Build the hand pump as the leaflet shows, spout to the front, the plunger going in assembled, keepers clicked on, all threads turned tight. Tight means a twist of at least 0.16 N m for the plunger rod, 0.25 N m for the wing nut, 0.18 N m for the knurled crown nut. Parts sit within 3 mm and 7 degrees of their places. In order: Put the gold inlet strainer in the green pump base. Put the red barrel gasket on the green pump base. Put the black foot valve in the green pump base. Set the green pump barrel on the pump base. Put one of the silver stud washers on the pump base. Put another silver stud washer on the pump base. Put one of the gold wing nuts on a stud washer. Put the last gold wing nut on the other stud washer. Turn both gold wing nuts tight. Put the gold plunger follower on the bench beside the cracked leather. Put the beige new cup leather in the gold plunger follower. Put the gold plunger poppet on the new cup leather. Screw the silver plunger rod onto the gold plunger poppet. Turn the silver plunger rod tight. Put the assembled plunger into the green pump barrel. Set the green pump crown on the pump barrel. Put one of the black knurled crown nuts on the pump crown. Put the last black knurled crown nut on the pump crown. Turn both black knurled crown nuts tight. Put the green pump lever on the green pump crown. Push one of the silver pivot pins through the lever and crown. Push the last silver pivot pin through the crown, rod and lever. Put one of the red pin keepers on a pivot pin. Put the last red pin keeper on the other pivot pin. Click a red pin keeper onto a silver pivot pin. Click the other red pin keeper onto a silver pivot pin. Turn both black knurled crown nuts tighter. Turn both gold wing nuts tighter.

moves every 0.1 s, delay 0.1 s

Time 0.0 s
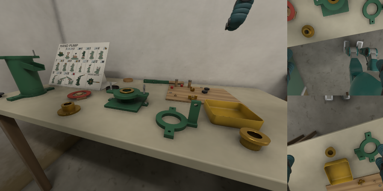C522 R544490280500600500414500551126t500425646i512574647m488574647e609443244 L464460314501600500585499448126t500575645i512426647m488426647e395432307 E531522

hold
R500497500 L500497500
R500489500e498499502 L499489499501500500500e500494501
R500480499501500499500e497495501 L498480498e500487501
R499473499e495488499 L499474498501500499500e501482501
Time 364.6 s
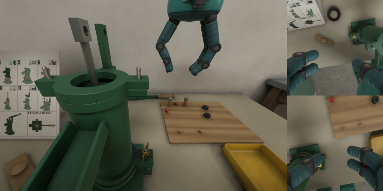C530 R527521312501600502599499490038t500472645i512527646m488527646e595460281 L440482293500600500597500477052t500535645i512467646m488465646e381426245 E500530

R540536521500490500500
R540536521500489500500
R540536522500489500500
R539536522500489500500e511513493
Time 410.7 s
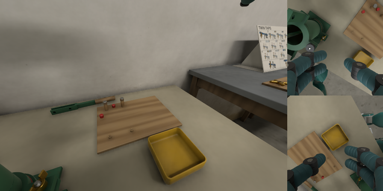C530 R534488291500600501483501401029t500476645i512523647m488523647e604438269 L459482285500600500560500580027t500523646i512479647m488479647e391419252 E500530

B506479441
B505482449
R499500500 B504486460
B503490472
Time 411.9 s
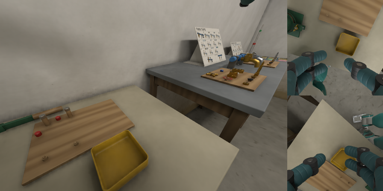C530 R534488291501600500483501401029t500476645i512523647m488523647e604438270 L459482285500600500560500580027t500523646i512479647m488479647e391419252 E500530

L492507504500506501500
L483516509500512502500
L473525515501519503500
L466532519501525504500
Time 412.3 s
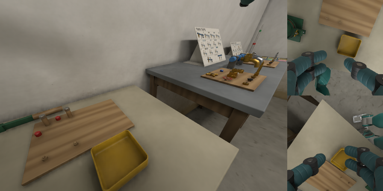C530 R534488291501600501483501401029t500476645i512523647m488523647e604438270 L455485287499600500567501575027t500523646i512479647m488479647e389421252 E500530

L461537521500529506500
L459538522499531506500
L459538523499531506500e488518498
L459539522499531506500e491516499
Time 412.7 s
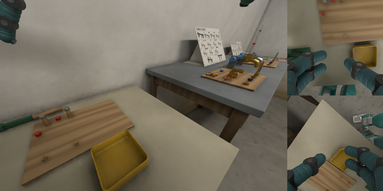C530 R534488291501600500483501401029t500476645i512523647m488523647e604438270 L438501296492600502591507541027t500523646i512479647m488479647e382431252 E500530

L459538522498531506500e492516500
L458539522497531507500
L458538523497531507500
L459540523496531507500
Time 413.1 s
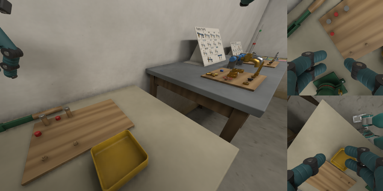C530 R534488291501600501483501401029t500476645i512523647m488523647e604438270 L417520308483598504598518489027t500523646i512479647m488479647e378440252 E500530

L459539523496531507500
L459539522495530507500
L460540522495529507500
L462542521495526507500e505519513
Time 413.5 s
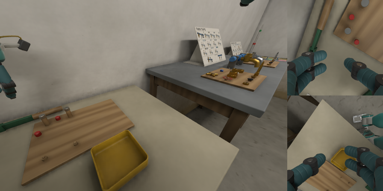C530 R534488291501600501483501401029t500476645i512523647m488523647e604438270 L400536317476597506583524450027t500523646i512479647m488479647e378447255 E500530

L467543517496520505500e507520514
L474542512497514503500
L483534507499507502500
L491524504500502501500
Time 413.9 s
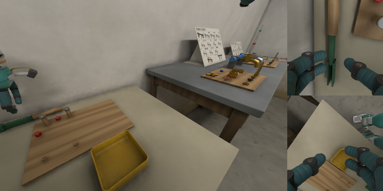C530 R534488291501600501483501401029t500476645i512523647m488523647e604438269 L385555324471595508562525425027t500523646i512479647m488479647e380457261 E500530

L497512502
hold
hold
hold
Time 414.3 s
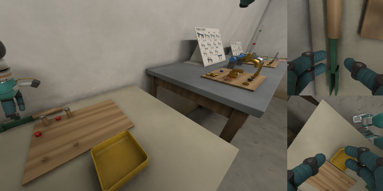C530 R534489291501600500483501401029t500476645i512523647m488523647e604438269 L383561325470595508560525424027t500523646i512479647m488479647e381461263 E500530

L498507501
L495514502
L494517502
L494517501
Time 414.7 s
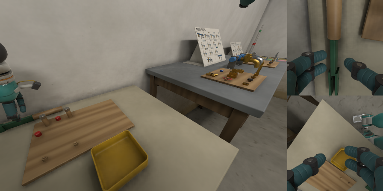C530 R534489291501600500483501401029t500476645i512523647m488523647e604438270 L382564326470595508560525424027t500523646i512479647m488479647e381463263 E500530

L494516501
L495514501
L498508501
L499503500
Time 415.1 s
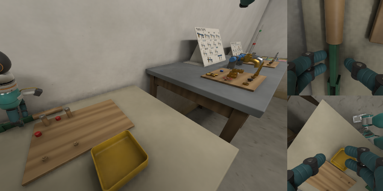C530 R534489291501600500483501401029t500476645i512523647m488523647e604438270 L379571326470595508560525424027t500523646i512479647m488479647e383468265 E500530

hold
hold
Lt500496500i500504500m500505500
Li500505500
Lt500496500i500505500m500506500
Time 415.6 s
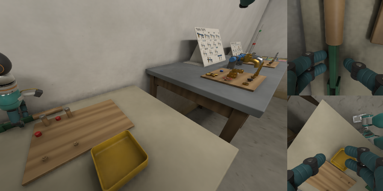C530 R534489291501600500483501401029t500476645i512523647m488523647e604438270 L379572326471595508560525424025t500521645i512479647m488479647e383468265 E500530

Lt500496501i500505500m500506500
Lt500496501i500505500m500506500
Lt500496501i500505500m500506500
Lt500495500i500501500m500500499
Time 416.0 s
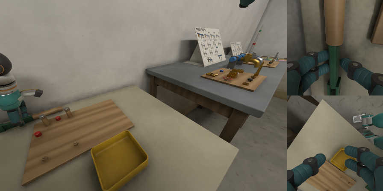C530 R534489291501600500483501401029t500476645i512523647m488523647e604438270 L379572326470595509560525424012t500515646i512485647m488486647e383468265 E500530

Lt500494500i500499500m500499499
Lt500489495i500509496m500511496
Lt500479488i500520491m500522491
Lt500472481i500528486m500529486
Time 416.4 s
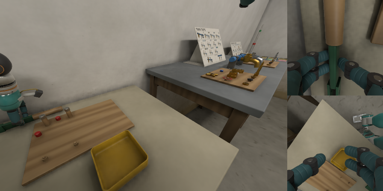C530 R534489291501600500483501401029t500476645i512523647m488523647e604438270 L379572326470595508560525424009t500511646i512485647m488485647e383468265 E500530

hold
Lt500472482i500525488m500526487
hold
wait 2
R497499499500500501500t500491500i500508500m500508500 L504489498
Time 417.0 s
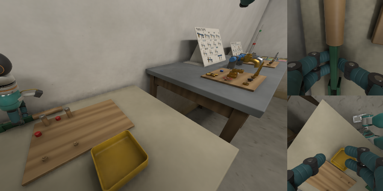C530 R534489291501600501483501401029t500476645i512523647m488523647e604438269 L379572326470595509560526424005t500511645i512488646m488488646e383468265 E500530

R494497498500500502500t500483500i500517500m500516500 L509477495
R492495497501500504500t500476500i500524500m500524500 L516464494501499500500
R490495496501500505500t500476500i500524500m500524500 L523457492501497499500
R488494496501500505500t500484500 L530455493501495499500e499472494
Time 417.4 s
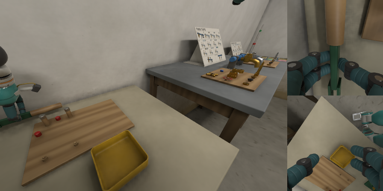C530 R532487290497600501483501401057t500462646i512536647m488536647e604438269 L383564324470595509560526425005t500511645i512488646m488489646e381462262 E500530

R485493495501500506500i500509499 L534458494501493499500e503475499
R483492495501500508500 L538460496501492498500e506479502
R481491494501500508500 L540462496501490498500
R481489493501499508500 L541460497502490498500
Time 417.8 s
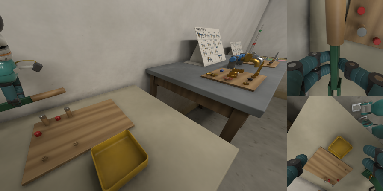C530 R525484288488599502483500401088t500447646i512552647m488552647e604437270 L398545321471596507568526431005t500511645i512489646m488489646e381451261 E500530

R482492494501500508500 L542463496501490498500
R484493495501500508500 L541464497501489498500
R486493496501500507500 L541463497502489498500
R489494496501500505500 L541463497502490499500e519481509
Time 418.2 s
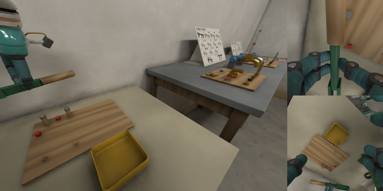C530 R517480286476597504483500401089t500446646i512553646m488553647e602436271 L416528320473596505579525444005t500511645i512489646m488489646e386444264 E500530

R490495496501500504500 L542463497501490499500e522480510
R493497497500500503500 L542463497501490498500e522483510
R495499499500500503500 L541464496501490498500e522484509
R497499500 L541463497502489499500e525482508
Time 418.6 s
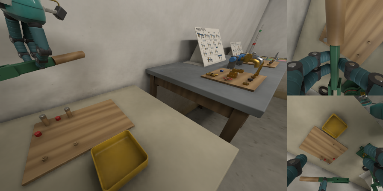C530 R512478284470595505483500401089t500446646i512553646m488553647e601436271 L434512318474597503587525457005t500511645i512489646m488489646e395436268 E500530

L541462497502489499500e527482508
L541463496501490499500e528483507
L540464496501490499500e529484506
L541462497502490498500e531482504
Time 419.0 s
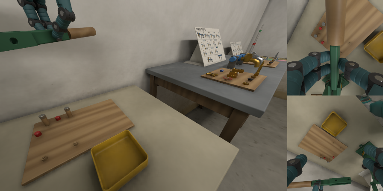C530 R511477284468595505483500401089t500446646i512553646m488553647e602436271 L455494316475597500594524474005t500511645i512489646m488489646e410426272 E500530

L541464497502490498500e533483503
L539465497501490499500
L537465497501491499500
L528475498501493500500
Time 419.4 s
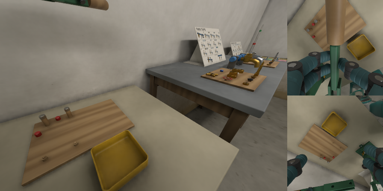C530 R511478284468595506483500401089t500446646i512553646m488553647e602437271 L473478315478597499597522490005t500511645i512489646m488489646e425420273 E500530

L519483499501495500500
L509491499
L502496500
hold
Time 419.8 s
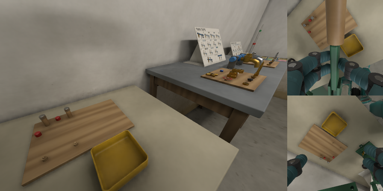C530 R511478284468595505483500401089t500446646i512553646m488553647e602437271 L480473314478597498597522496005t500511645i512489646m488489646e430419273 E500530

hold
B500500501
B500502507
B499506518
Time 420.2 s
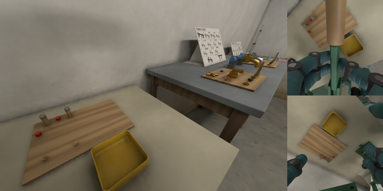C530 R511478284468595506483500401089t500446646i512553646m488553647e602436271 L480472314478597498597522495005t500511645i512489646m488489646e430419274 E500530

B498510531
Li500525487m500524488 B497514543
L498499499 B497517554
B496519562
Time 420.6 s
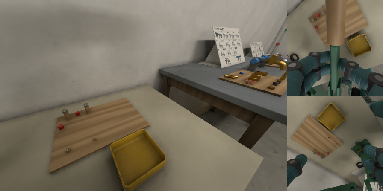C530 R511478284468595505483500401089t500446646i512553646m488553647e602437271 L480473314478597498597522495005t500511645i512489646m488489646e430419273 E500530

B496521568
B496522572
B495522574
B495522574
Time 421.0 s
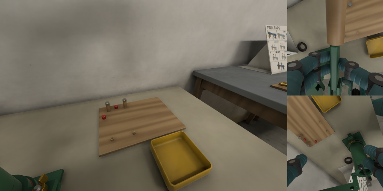C530 R511478284469595505483500401089t500446646i512553646m488553647e602436271 L480473314478598498597522495005t500511645i512489646m488489646e430419273 E500530

B495522571
B496520565
B496517557
B497514547
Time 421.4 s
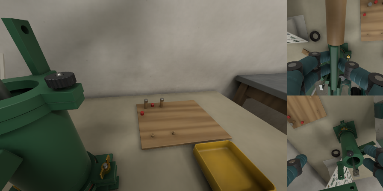C530 R511478284469595505483500401089t500446646i512553646m488553647e604437269 L480473314478598498597522495005t500511645i512489646m488489646e433419275 E500530

B498511537
B499508525
B500504511
hold
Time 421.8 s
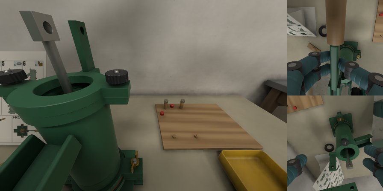C530 R511478284469595506483500401089t500446646i512553646m488553647e602436271 L480473314478598498597522495005t500511645i512489646m488489646e430419273 E500530

hold
hold
hold
hold
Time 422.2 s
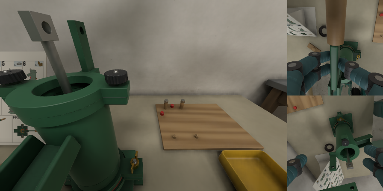C530 R511478284468595506483500401089t500446646i512553646m488553647e601436271 L480473314478597498597522495005t500511645i512489646m488489646e430419273 E500530

hold
hold
hold
E511487
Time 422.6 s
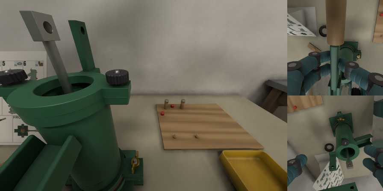C530 R511478284468595506483500401089t500446646i512553646m488553647e602437271 L480473314478597498597522495005t500511645i512489646m488489646e430419273 E500530

E532461
E558430
E577407
E581403
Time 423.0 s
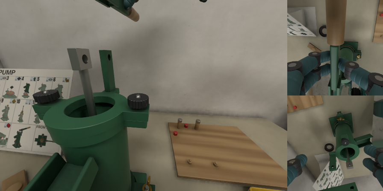C519 R520482281470595510468500405089t500446646i512553646m488553647e607441253 L494477315478597502595522480005t500511645i512489646m488489646e438423283 E509519

E566421
E540452
hold
hold
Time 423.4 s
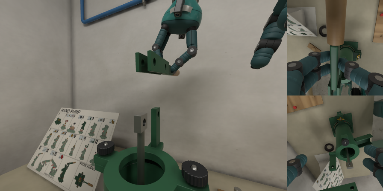C500 R534489274474595518443500418089t500446646i512553646m488553647e610448224 L518484314479597508586522455005t500511645i512489646m488489646e455430299 E525500

hold
hold
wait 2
L497506500501499499500
L494514500501498498500
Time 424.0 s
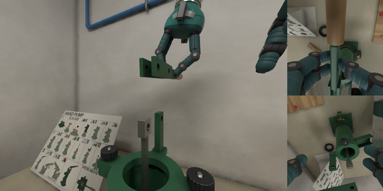C500 R534490274474595518443500418089t500446646i512553646m488553647e610449223 L519485314479597508586522454005t500511645i512489646m488489646e456431299 E525500

L492517500501497497500
L492517500501497497500
L494516500500497498500
L497514500500498499500
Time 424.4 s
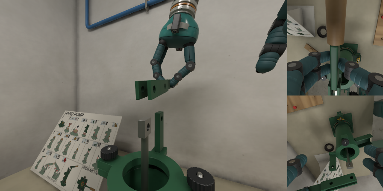C500 R534490274474595518443500418089t500446646i512553646m488553647e610449223 L516492315482598508589520458005t500511645i512489646m488489646e451433302 E525500

L499508500
Lt500472483i500525486
hold
hold
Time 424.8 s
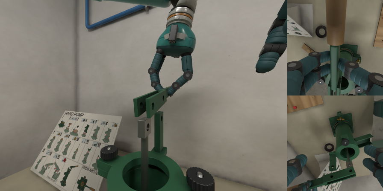C500 R534490274474595519443500418089t500446646i512553646m488553647e610449223 L515496315483598508589519459005t500511645i512489646m488489646e449434303 E525500

L499500500500499501500
L498501500501499501500
L499501500501499501500
L500501500
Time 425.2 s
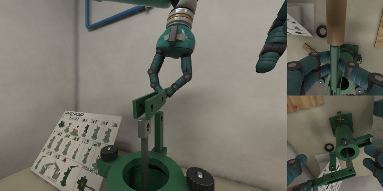C500 R534490274474595518443500418089t500446646i512553646m488553647e610449223 L514497315482598508590520460005t500511645i512489646m488489646e450434303 E525500

L500501500
hold
L500500500
hold
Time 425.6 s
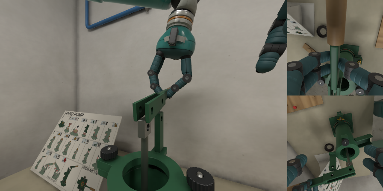C500 R534490274474595518443500418089t500446646i512553646m488553647e610449223 L514498315481598508590520461005t500511645i512489646m488489646e450435303 E525500

L500500499
L501500499
L503500499500502500500
L504500498500504500500
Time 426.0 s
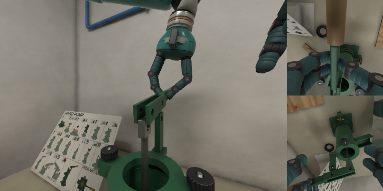C500 R534490274474595518443500418089t500446646i512553646m488553647e610449223 L515498315481598508590520460005t500511645i512489646m488489646e450435303 E525500

L505500497500505500500
L505500497500505500500
hold
hold
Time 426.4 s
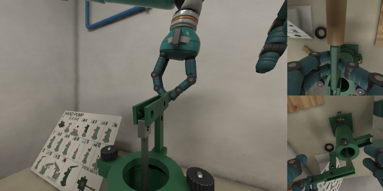C500 R534490274474595518443500418089t500446646i512553646m488553647e610449223 L516499314482598509587520454005t500511645i512489646m488489646e452435303 E525500

hold
L500499500500500499500
L500499500500499498500
hold
L500500499
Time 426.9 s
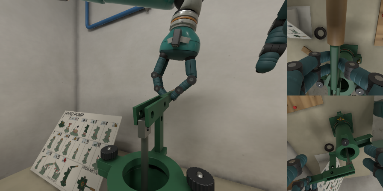C500 R534490274474595518443500418089t500446646i512553646m488553647e610449223 L516499314483598509587519455005t500511645i512489646m488489646e451435303 E525500

L500501499
hold
L500500500
hold
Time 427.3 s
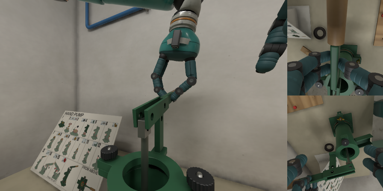C500 R534490274474595518443500418089t500446646i512553646m488553647e610449223 L516500314483598509587519455005t500511645i512489646m488489646e451436304 E525500

L501500500
hold
L500501500
hold
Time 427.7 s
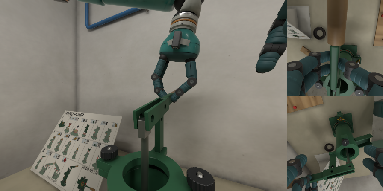C500 R534490274474595518443500418089t500446646i512553646m488553647e610449223 L517500314483598509587519455005t500511645i512489646m488489646e451436304 E525500

L500500500
hold
hold
L500503499498499501500
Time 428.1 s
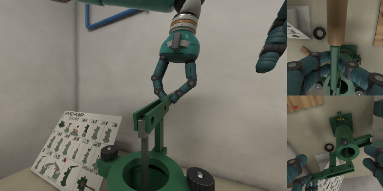C500 R534490274474595518443500418089t500446646i512553646m488553647e610449223 L517501314483598509587519455005t500511645i512489646m488489646e451436304 E525500

L500507500496499503500
L500511501494499504500
L501513501493500503500
L501512501494500503500
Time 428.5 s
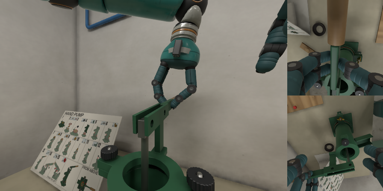C500 R534490274474595518443500418089t500446646i512553646m488553647e610449223 L517506314479598500587519454005t500511645i512489646m488489646e454441305 E525500

L500508501496500502500
L500503500498500501500
hold
hold
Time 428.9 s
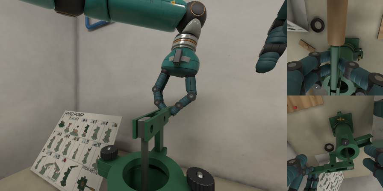C500 R534490274474595519443500418089t500446646i512553646m488553647e610448223 L517508314476597496586519453005t500511645i512489646m488489646e456443306 E525500

L500499500
R501501501500499500500t500506500i500495500m500496500
R504507505501495498500t500514500i500488500m500488500
R508515510502489496500i500488500
R513524517503481494500t500508500i500488500m500488500
